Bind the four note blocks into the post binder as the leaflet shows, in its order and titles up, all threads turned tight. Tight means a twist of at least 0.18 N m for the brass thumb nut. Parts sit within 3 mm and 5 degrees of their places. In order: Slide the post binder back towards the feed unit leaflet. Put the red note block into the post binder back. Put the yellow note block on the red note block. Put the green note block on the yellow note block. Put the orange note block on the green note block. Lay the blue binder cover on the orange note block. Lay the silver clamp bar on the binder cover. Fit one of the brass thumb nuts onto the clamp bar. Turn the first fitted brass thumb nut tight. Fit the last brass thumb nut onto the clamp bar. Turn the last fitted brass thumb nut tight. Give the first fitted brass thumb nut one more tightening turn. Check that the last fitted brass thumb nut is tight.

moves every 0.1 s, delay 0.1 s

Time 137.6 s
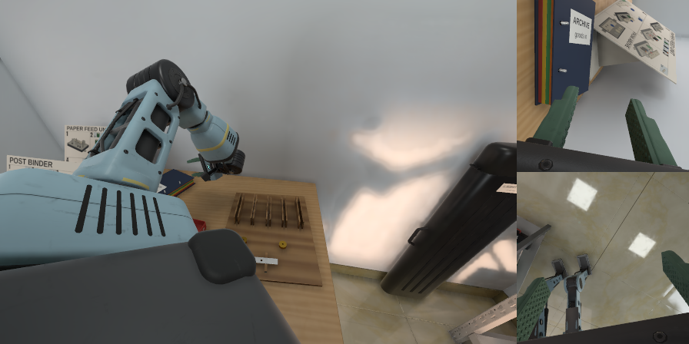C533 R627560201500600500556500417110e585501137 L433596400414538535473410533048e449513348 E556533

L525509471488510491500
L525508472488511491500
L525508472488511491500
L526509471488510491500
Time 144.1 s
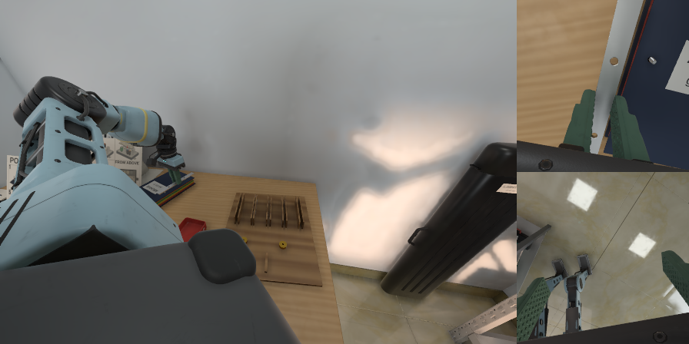C533 R627560201501600500556500417110e585501136 L411613404502600500413502549017e407522335 E556533

L500500500
hold
L496501502
L486504508500501500500
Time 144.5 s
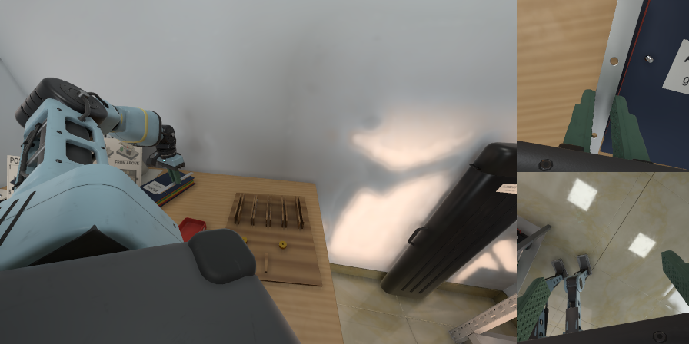C533 R627560201501600500556500417110e585501137 L410613405502600500413502549017e407523336 E556533

L478509512501502500500
L480513511501502500500
L486515507501502501500
L493514504
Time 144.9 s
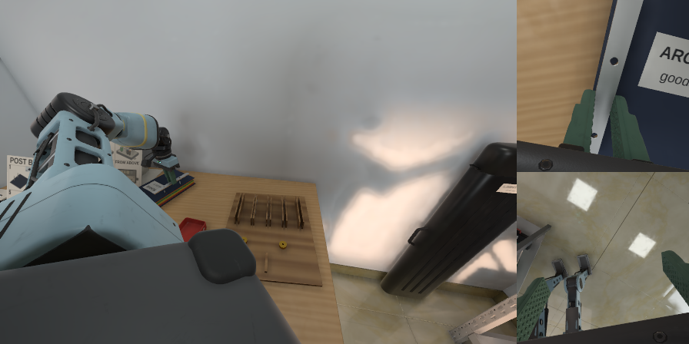C533 R627560201501600500556500417110e585501136 L402619409502600501414501551017e407531339 E556533

L498511501
L500508500
L500506500
hold
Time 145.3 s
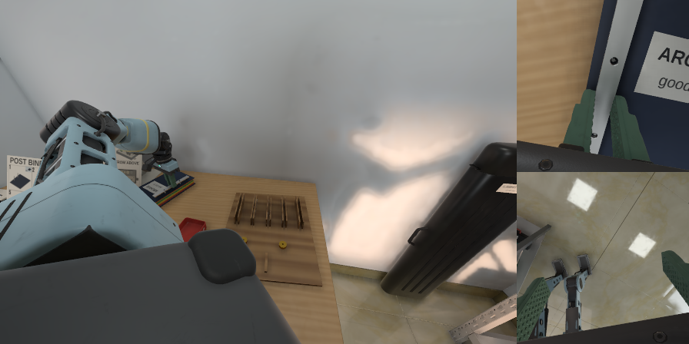C533 R627560201501600500556500417110e585501137 L402622409501600501414500551017e407533340 E556533

hold
hold
L499501498
L498502497
L498502498
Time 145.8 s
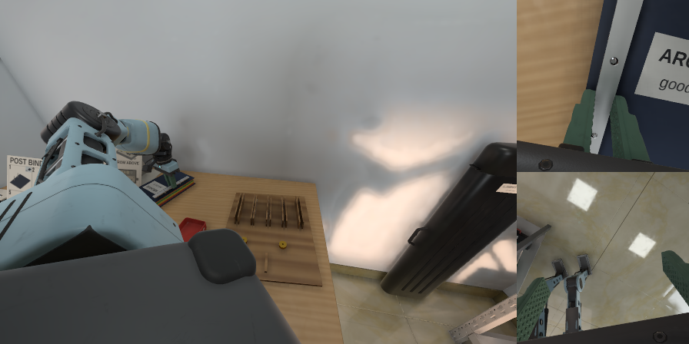C533 R627560201501600500556500417110e585501136 L401623409501600501414500551017e407533339 E556533

L498503498
L498504500499500500500
L499504501
L499503502
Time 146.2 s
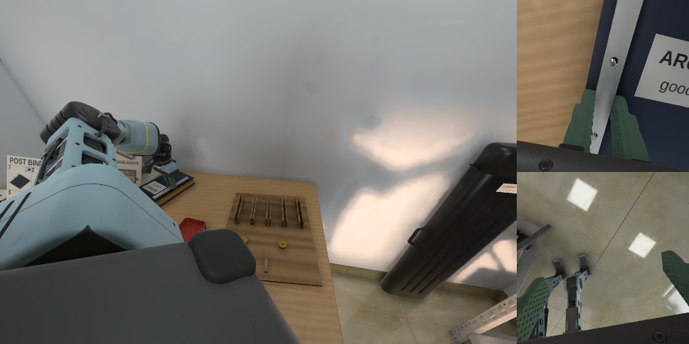C533 R627560201501600500556500417110e585501137 L401624409502600501414501551017e407535340 E556533

hold
hold
L499501501501500500510
L500501501501500500505
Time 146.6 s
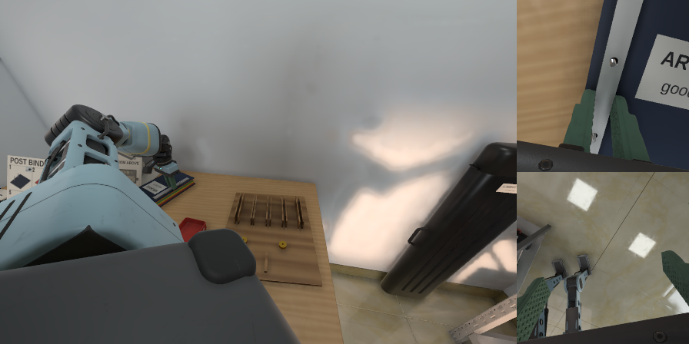C533 R627560201501600500556500417110e585501137 L401625409502600500414501551017e407535340 E556533

L501501500
L503501498
L504500497
L503500498
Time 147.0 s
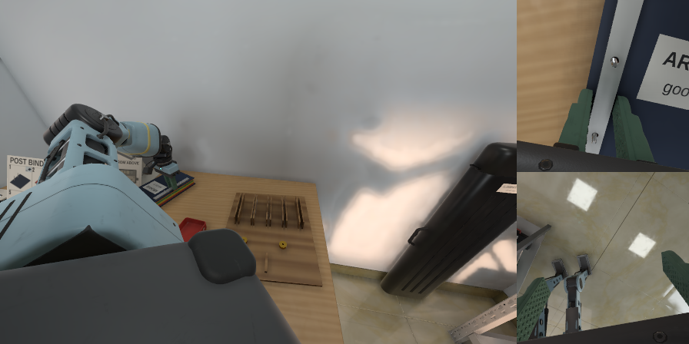C533 R627560201501600500556500417110e585501136 L402625409502600501414501551022e407535340 E556533

L502500499
hold
L500500500
L498500502
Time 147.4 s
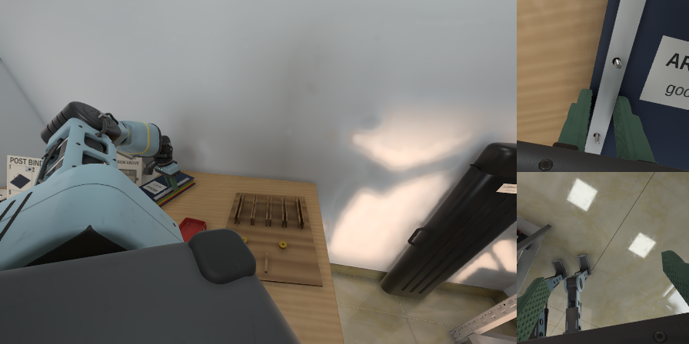C533 R627560201501600500556500417110e585501136 L402625409501600501414500551022e407534340 E556533

L496500504
L495500504
hold
hold
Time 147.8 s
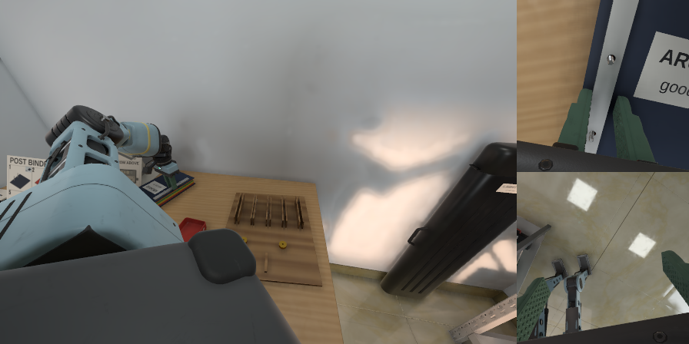C533 R627560201501600500556500417110e585501137 L401625410502600501414501551022e407536340 E556533

L500500500
L501500498
L501500498
L501500499
hold
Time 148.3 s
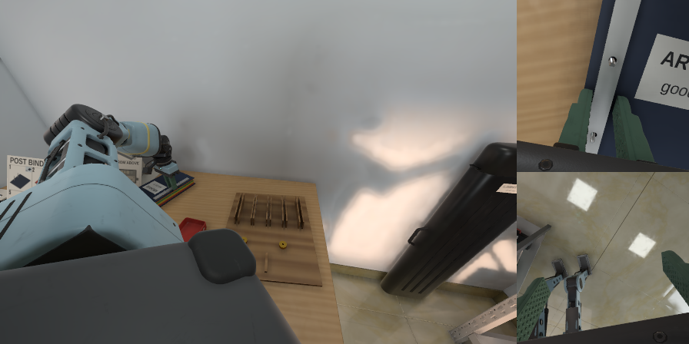C533 R627560201501600500556500417110e585501137 L401625409502600501414501551022e407535340 E556533

hold
L500500500500500500516
hold
hold
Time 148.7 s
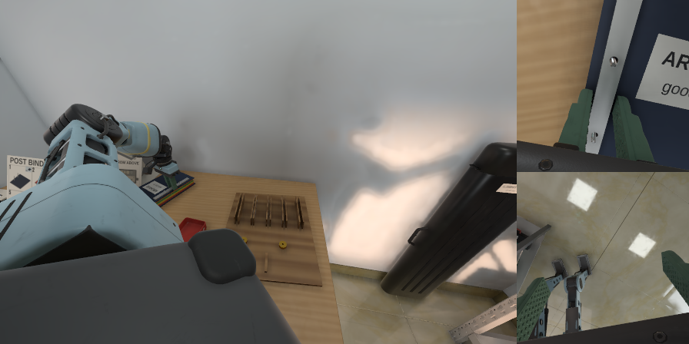C533 R627560201501600500556500417110e585501137 L401625409502600501414501551036e407535340 E556533

hold
L500498500
L500484500
L503470498
